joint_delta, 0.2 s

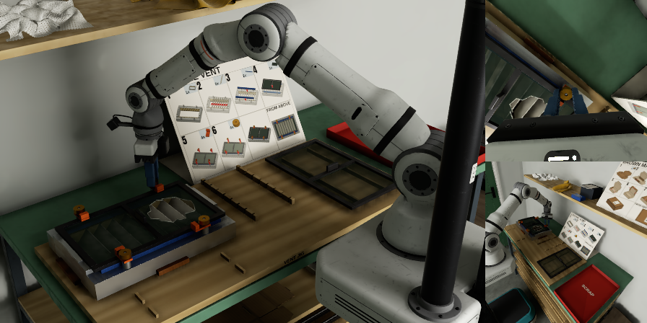R joints -19 53 75 0 53 -22, 682 218 102, 0 0 -100, 66 -75 0, 23. Torso joints 586. Camera -490 947 886, 66 -58 -48, -66 -75 -1

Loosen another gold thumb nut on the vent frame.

R500501499500500500517
